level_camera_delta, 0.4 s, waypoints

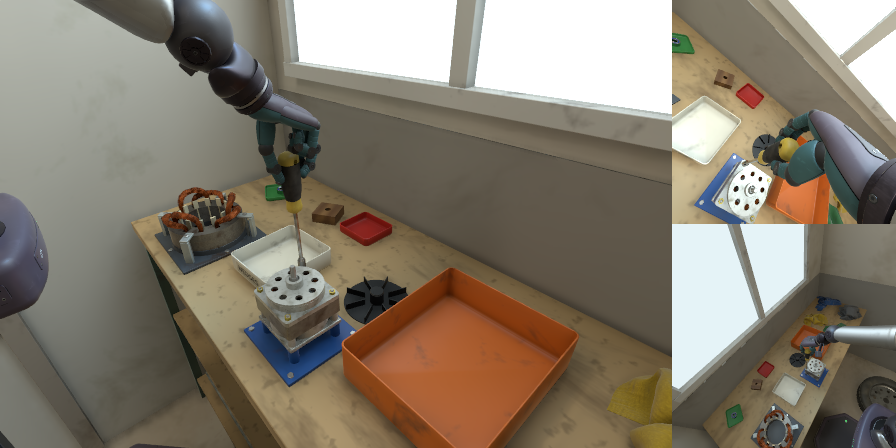R -85 237 563, 0 100 -2, 73 1 69, 25, tips 16 26 124, 25 66 126, 7 66 125, -10 43 56, -22 42 51. Base. Camera 1360, -3 51 86, 100 5 0

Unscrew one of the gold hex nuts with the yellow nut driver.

R500499500502390501485t502528490i497484494m499488495r500500500l500500500 B500500500
